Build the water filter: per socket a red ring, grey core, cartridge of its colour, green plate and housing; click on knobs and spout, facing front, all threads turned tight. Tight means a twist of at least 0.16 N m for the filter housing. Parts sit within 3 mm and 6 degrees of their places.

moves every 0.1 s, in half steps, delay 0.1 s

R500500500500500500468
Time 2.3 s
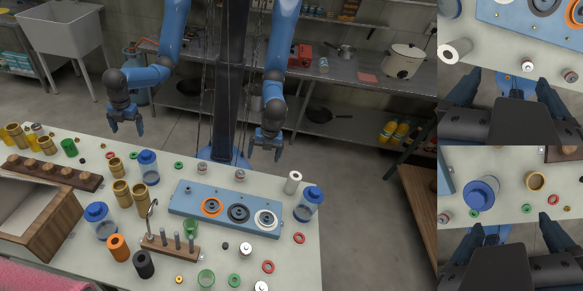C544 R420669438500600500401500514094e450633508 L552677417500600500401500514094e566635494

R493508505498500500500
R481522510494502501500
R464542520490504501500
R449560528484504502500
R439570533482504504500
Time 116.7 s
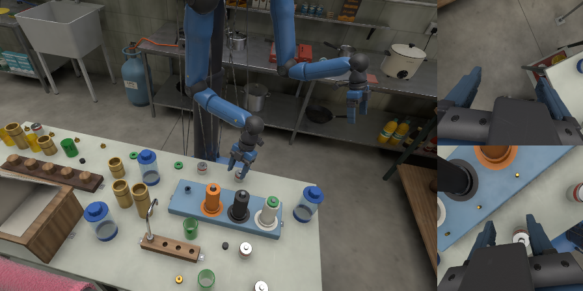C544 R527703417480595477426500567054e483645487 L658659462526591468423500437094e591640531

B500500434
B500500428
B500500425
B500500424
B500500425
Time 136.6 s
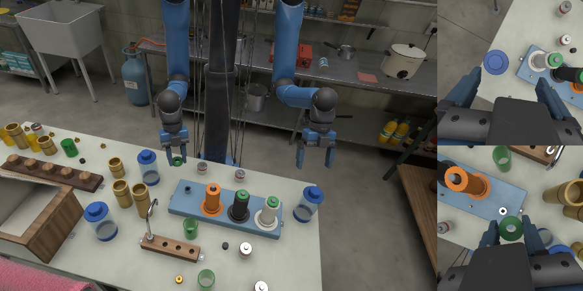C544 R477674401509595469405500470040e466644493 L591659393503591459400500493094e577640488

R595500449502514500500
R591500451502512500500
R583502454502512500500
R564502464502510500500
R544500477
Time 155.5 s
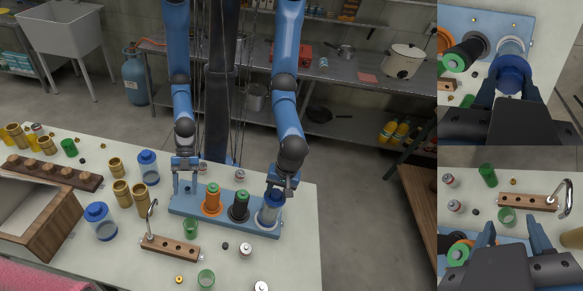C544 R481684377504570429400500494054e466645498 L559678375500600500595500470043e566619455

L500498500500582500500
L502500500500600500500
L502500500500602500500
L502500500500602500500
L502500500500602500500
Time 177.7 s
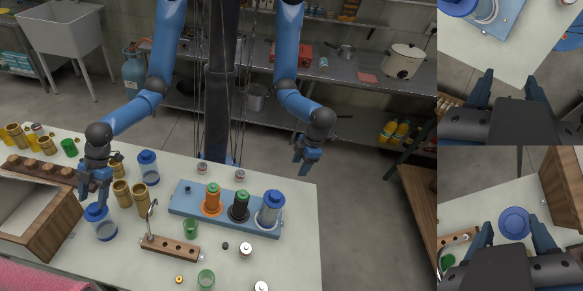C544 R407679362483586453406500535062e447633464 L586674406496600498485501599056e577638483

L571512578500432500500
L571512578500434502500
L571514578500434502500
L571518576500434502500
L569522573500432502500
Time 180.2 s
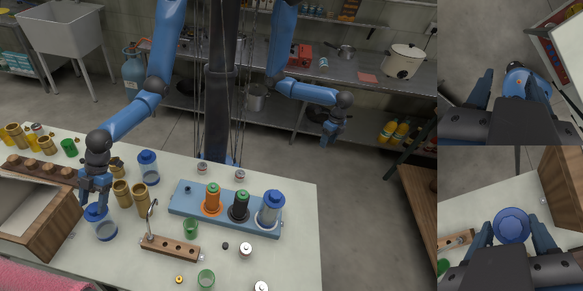C544 R406687362482586453407500536062e447633464 L637695460504600493415500447056e574645516

R500512500
hold
R500500502
hold
R500500500500500500460
R500500500500500500460
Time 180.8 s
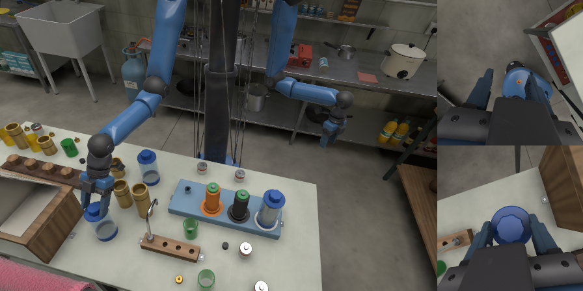C544 R406690362482586453407500536062e447633464 L637695460504600492415500447056e574645516

R500500500500500500460
R500500500500500500460
R500500500500500500460
R500500500500500500490
R500500500500500500490
R500500500500500500490
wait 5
R502478502
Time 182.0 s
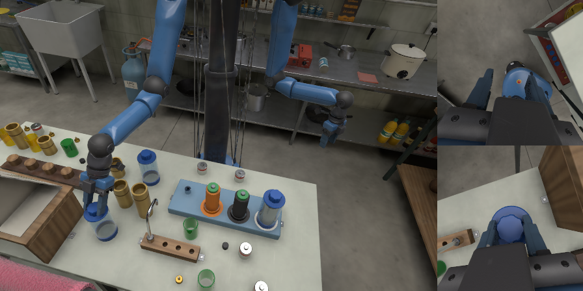C544 R406690362482586453407500536043e447633464 L637695460504600492415500447056e574645516

R506454501500498500500
R523430503498492500500
R543414509494484503500
R556408516494480503500
R560406515494478503500
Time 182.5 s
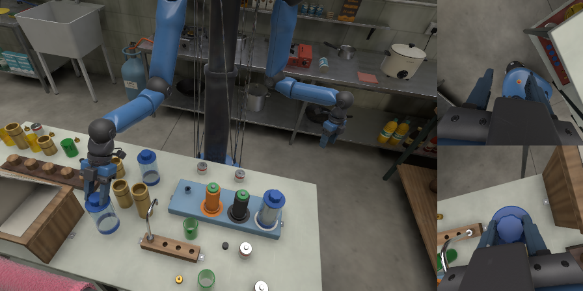C544 R414671364486585449404500526043e450635468 L637695460505600493415500447056e574645516

R562406515494476503500
R564408515492476503500
R566412515492476503500
R568414514494474503500
R578418515498474500500
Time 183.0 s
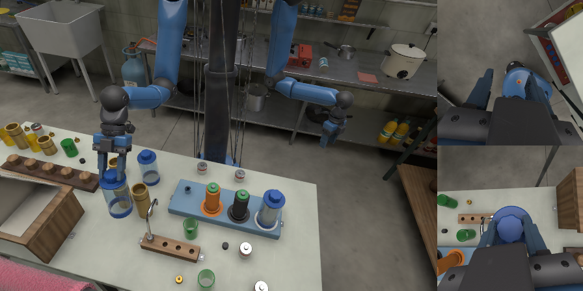C544 R430649368494582443400498507043e453637470 L637695460504600493415500447056e574645516

R587428518502476500500
R597448521506476499500
R603468522510478499500
R609484524510478499500
R612496525508478497500
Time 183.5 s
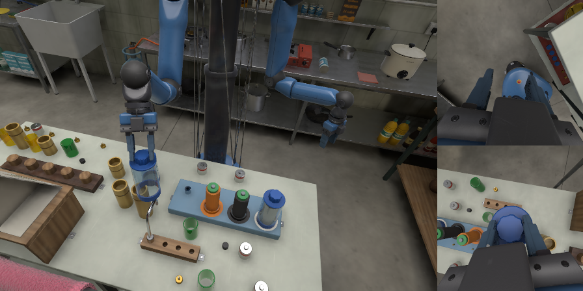C544 R458635375508585448402498483043e460636466 L637695460504600493415500447056e574645516

R612504527506476497500
R610510528502474500500
R610514528500472500500
R608514528500474500500
R604514526502476500500
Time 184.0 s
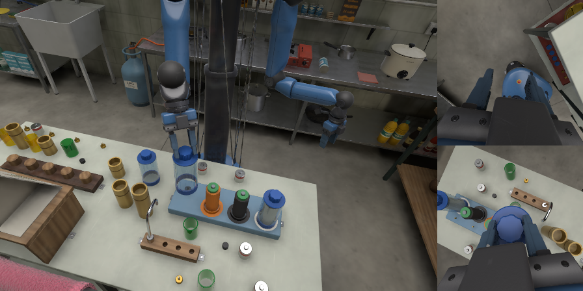C544 R486637381519586453408499462043e467637470 L637695460504600493415500447056e574645516

R596512525502478500500
R575510520500484498500
R550508512500490498500
R523504507500494500500
hold
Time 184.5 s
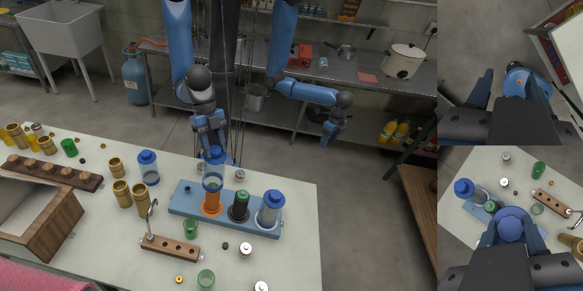C544 R506640387526586457414500448043e473638473 L637696460504600493415500447056e574645516

hold
hold
R500498500
hold
hold
R500496500
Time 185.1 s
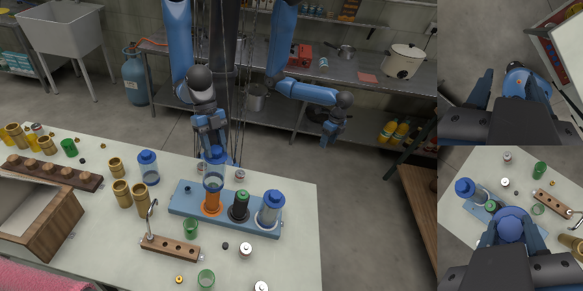C544 R506640387526586457415500448043e474638473 L637695460504600493415500447056e574645516

hold
R500498502
hold
hold
R500516500
R500534500
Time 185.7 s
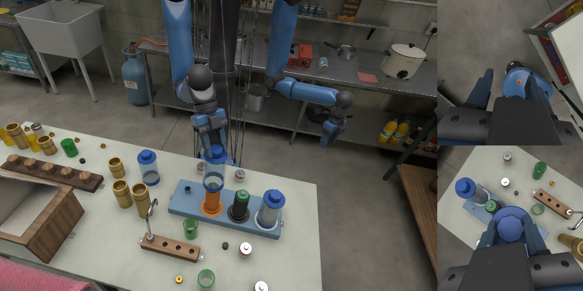C544 R506640387526586457415499448043e474638473 L637695460504600493415500447056e574645516

R498546502
R498552502
R498566500
R500576500
R498584500502500498500
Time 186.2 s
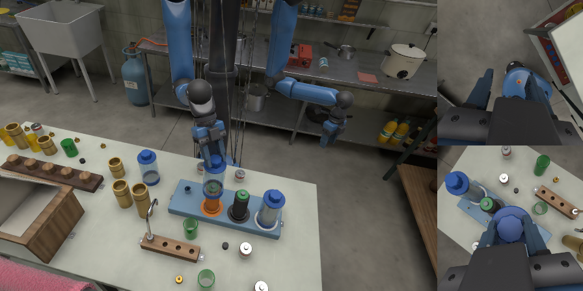C544 R506654387526586457415499448043e472641480 L637695460504600493415500447056e574645516

R494584499502500496500
R491566495502500496500
R492544497504500496500
R494524499
R498514500
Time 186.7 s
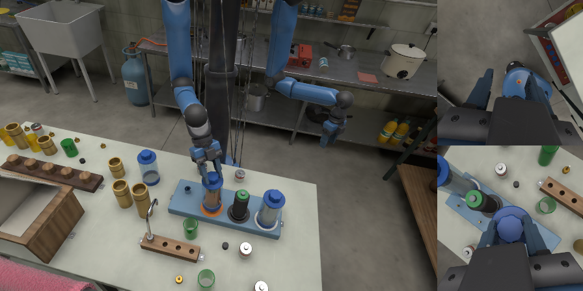C544 R505673386529586459415503448043e469642485 L637695460504600493415500447056e574645516

R500508500
R502506502
R504502500
R506500499
R506498503
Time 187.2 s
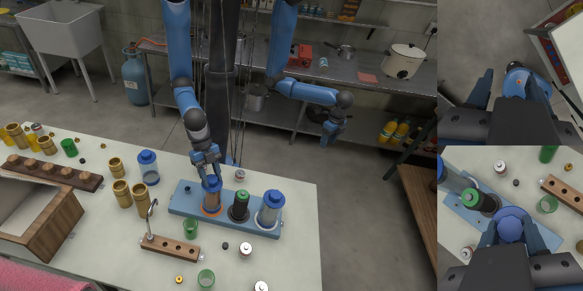C544 R505676386529587459415504448043e469643486 L637695460504600493415500447056e574645516

R505498507
R503498510498500498500
R501500510
R505502507500500500500
R508502503500500502500
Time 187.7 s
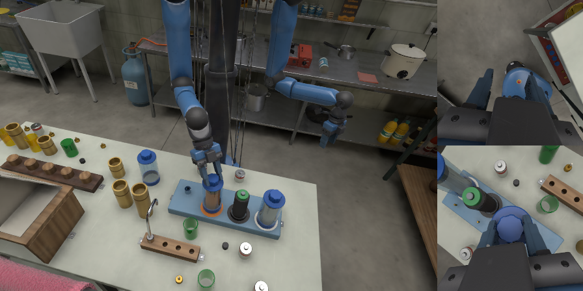C544 R505676387528586457415502448043e469643488 L637695460504600493415500447056e574645516

R506502499500500502500
R502502498
hold
R498500498
hold
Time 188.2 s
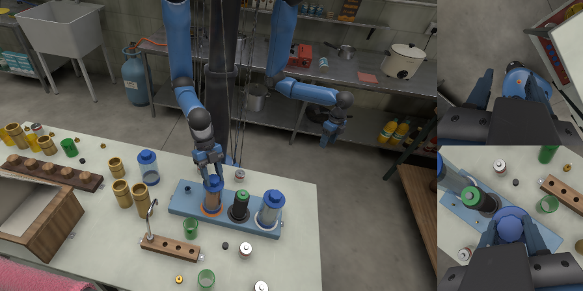C544 R506677387526586457415500448043e470643487 L637695460504600493415500447056e574645516

hold
hold
hold
R500500500500528498500
R498500500500556498500
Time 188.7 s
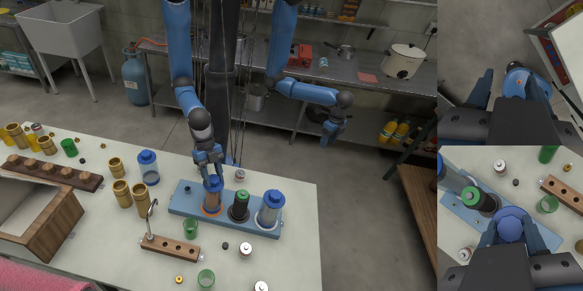C544 R506677387525586456413500450043e470643487 L637695460504600493415500447056e574645516

R498500500500564498500
R498500500500564498500
R498500500500566498500
R498500500500566498500
R498500500500564498500
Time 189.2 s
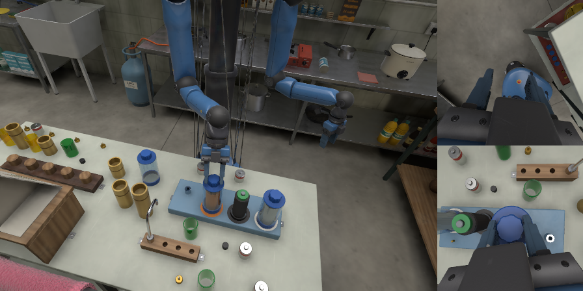C544 R505677386495586450400500510043e473643487 L637695460504600493415500447056e574645516

R498500500500564498500
R498500500500566498500
R498500502500566498500
R498500502500566498500
R500500502500564498500
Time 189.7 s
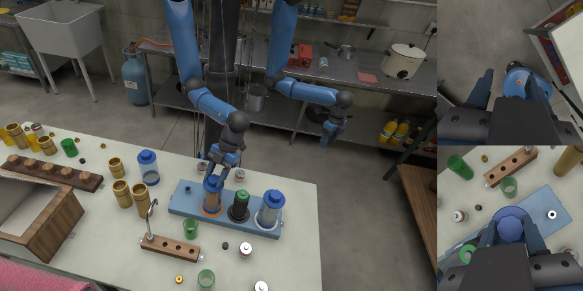C544 R504678387464586464429500570043e483637475 L637695460504600492415500447056e574645516

R500500502500564498500
R500500502500560500511
R500500502500538500500
hold
hold
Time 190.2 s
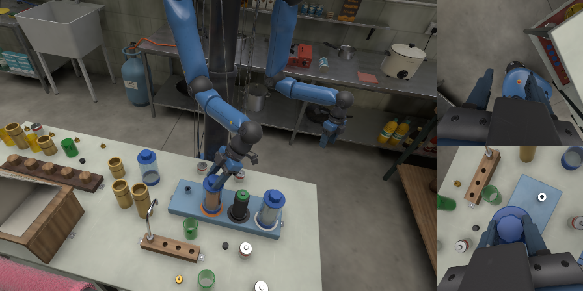C544 R504678387453586482464500593043e489632466 L637696460504600493415500447056e574645516

hold
R500500500500500500500
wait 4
R498502500
hold
hold
R500502500506494485500
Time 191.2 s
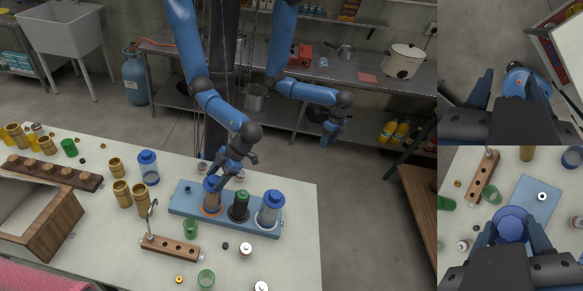C544 R504678387453586481463500593054e489632466 L637695460504600492415500447056e574645516

R500504500511486473500
R500504500514484468500
R502502500515484470500
R502500502515484470500
R502500502517484470500
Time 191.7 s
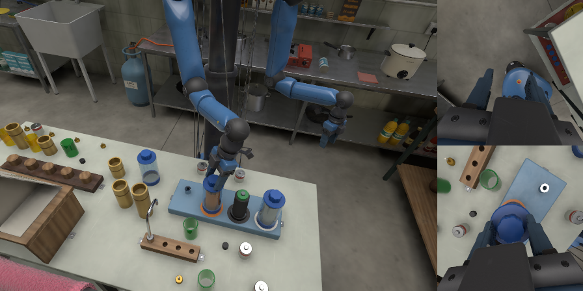C544 R505678387478597488452500588054e483633466 L637695460504600492415500447056e574645516

R502500502519484470500
R502498502519478474500
R500498502512448484500
R500498500504418496500
R500500502500404500500
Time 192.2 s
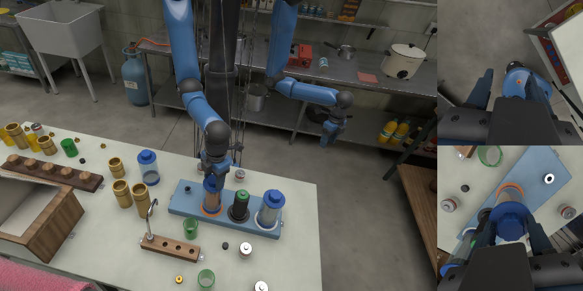C544 R505678388500600500425500567054e479632463 L637695460504600493415500447056e574645516

R502500502500400500500
R500500500500398500500
R500498500500398500500
R500500500500398502500
R500500500500400500500
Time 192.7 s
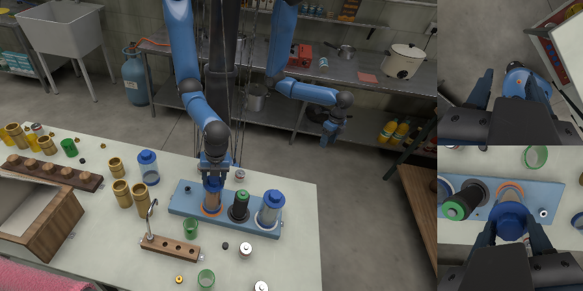C544 R505678388500600500401500487054e479632462 L637695460504600492415500447056e574645516

R500500500500400500500
R500498500500400500500
R500498500500398500500
R500500500500398500500
R500500502500400500500
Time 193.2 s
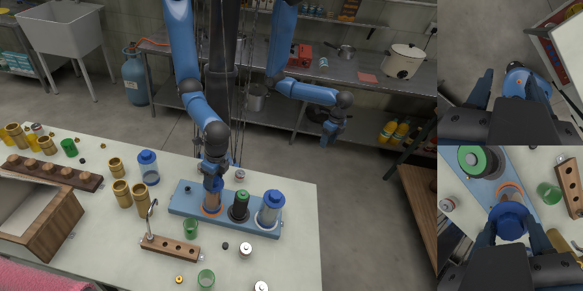C544 R505678388500600500462500408054e479632462 L637695460504600492415500447056e574645516

R500500502500400500500
R498500500500400500500
R500500500498398500500
R500498500498398500500
R500500500500400500500
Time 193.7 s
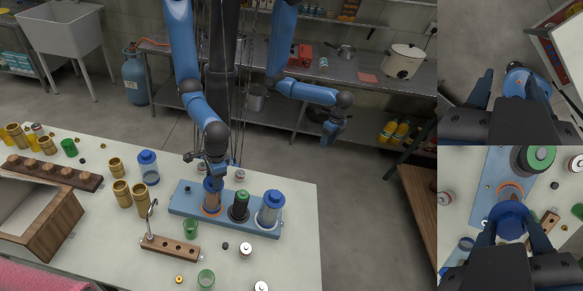C544 R505678388500600500545500411054e479632462 L637695460504600493415500447056e574645516

R500500500500400500500
R500500500500400500500
R500500500500400500500
R500498500500406500500
R500498502500440500500
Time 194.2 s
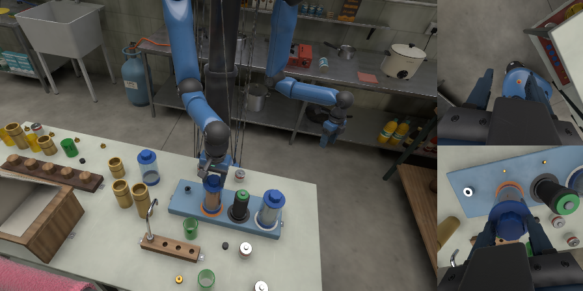C544 R505678388500600500600500494054e479632462 L637695460504600493415500447056e574645516

hold
hold
R500500500500500500460
R498500500500500500460
R498500500500500500460
R500500500
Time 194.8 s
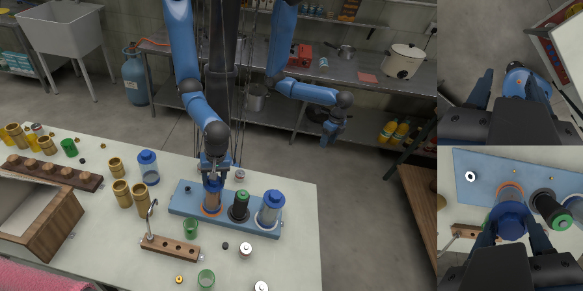C544 R505678388500600500599500512054e479632462 L637695460504600493415500447056e574645516

hold
R498498500500502500460
R498498500500508500490
R500498500500544500490
R500498500500582500490
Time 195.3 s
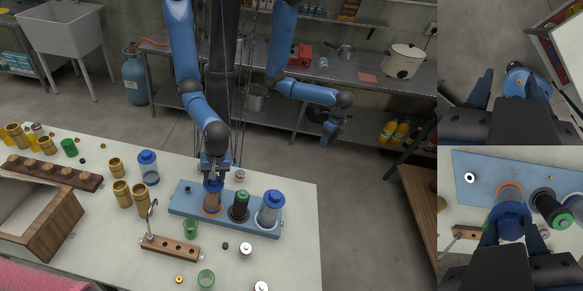C544 R505678388500600500600500505043e479632462 L637696460504600493415500447056e574645516

R498498500500598500500
R498498500500602500500
R500500500500604500500
R500500500500602500500
R498500500500602500500
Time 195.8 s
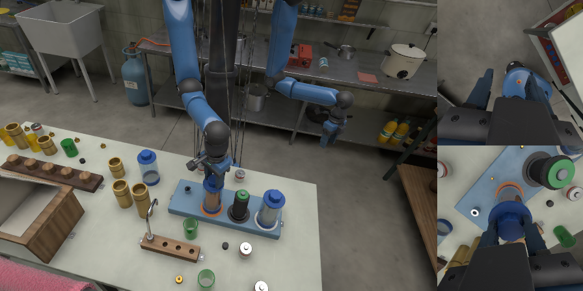C544 R505678388500600500563500422043e479632463 L637695460504600492415500447056e574645516

R498500500500604500500
R498500500500604500500
R500500500500602500500
R500500500500602500500
R498500500500602500500
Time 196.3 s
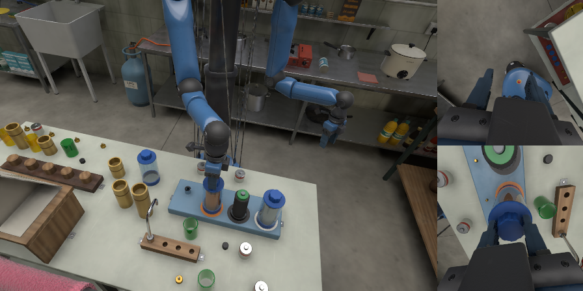C544 R505679388500600500471500404043e479632463 L637696460504600492415500447056e574645516

R498500500500602500500
R498500500500604500500
R500500500500604500500
R500500500500602500500
R498500500500602500500
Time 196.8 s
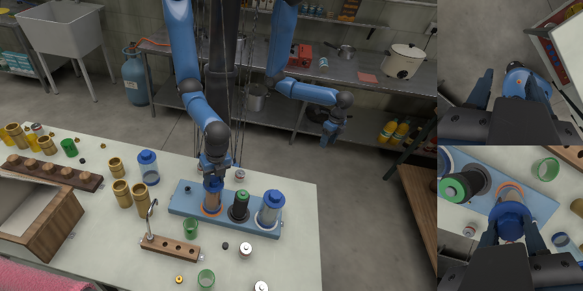C544 R505679388500600500405500470043e479632463 L637696460504600492415500447056e574645516

R498500500500602500500
R498500500500604500500
R498500500500604500500
R498500500500602500500
R500500500500602500500
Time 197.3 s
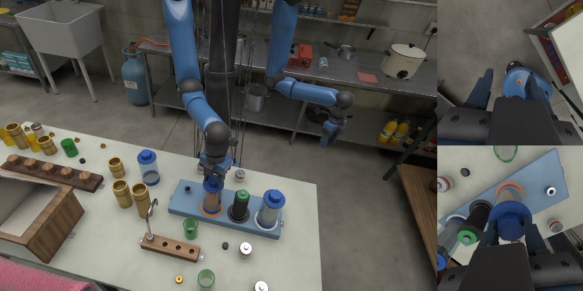C544 R505679388500600500421500562043e479632462 L637696460504600492415500447056e574645516

R500500500500602500500
R498500500500602500500
R498500500500604500500
R498500500500604500500
R498500500500602500500
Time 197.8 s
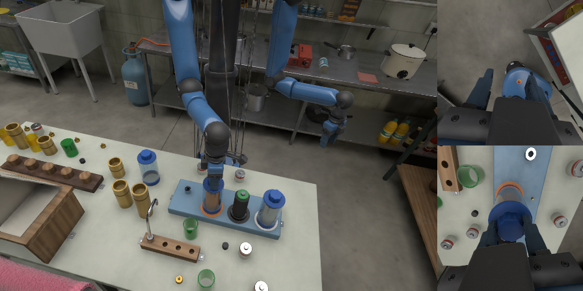C544 R505679388500600500507500600043e479632462 L637696460504600493415500447056e574645516

R498500500500602500500
R498500500500604500500
R498500500500596500511
R498500500500558500500
R498500500500520500500
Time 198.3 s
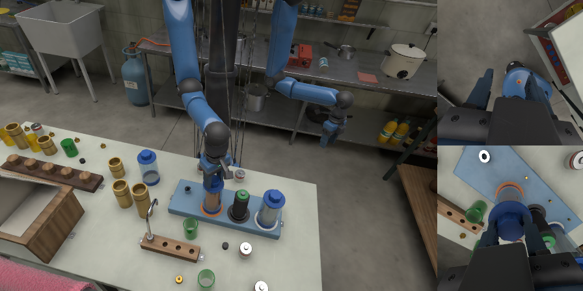C544 R505679388500600500583500556043e479632462 L637696460504600492415500447056e574645516

hold
R500498500
hold
hold
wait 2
R500500500
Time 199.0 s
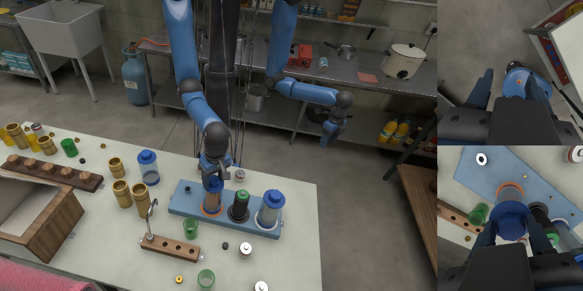C544 R505679388500600500585500553054e479632462 L637696460504600493415500447056e574645516

hold
R502498502
hold
R500500500
hold
R500500500500494500500
R500500500500458500500
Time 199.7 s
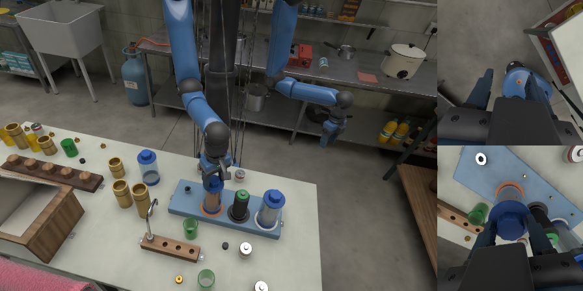C544 R505679388500600500584500555054e479632462 L637695460504600493415500447056e574645516

R500500500500418500500
R500498500500400500500
R500498502500398500500
R500500502500398500500
R500500500500398500500
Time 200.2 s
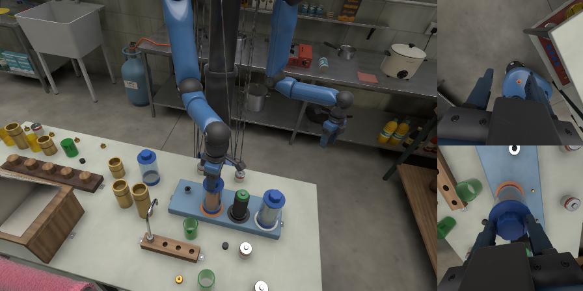C544 R505679388500600500512500599054e479632462 L637695460504600493415500447056e574645516

R500500500500396500500
R498500500500396500500
R498500500500398500500
R500498500500398500500
R500498500500398500500
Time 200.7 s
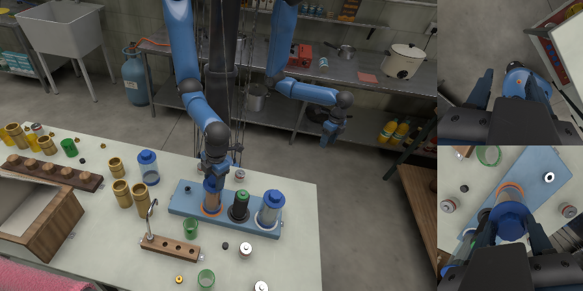C544 R505679388500600500431500572054e479632462 L637695460504600493415500447056e574645516

R500500500500398500500
R500500500500396500500
R500500502500396500500
R500498502500398500500
R500498500500398500500
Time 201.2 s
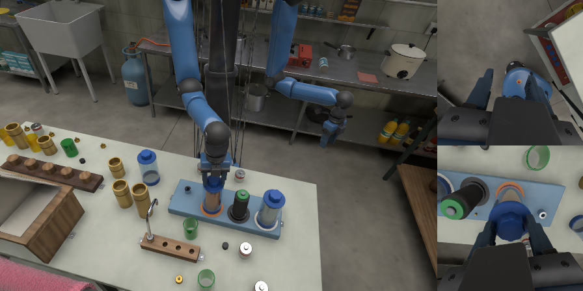C544 R505679388500600500401500483054e479632463 L637695460504600493415500447056e574645516

R500500500500398500500
R500500500500398500500
R500500500500398500500
R500498500500396500500
R500498500500396500500
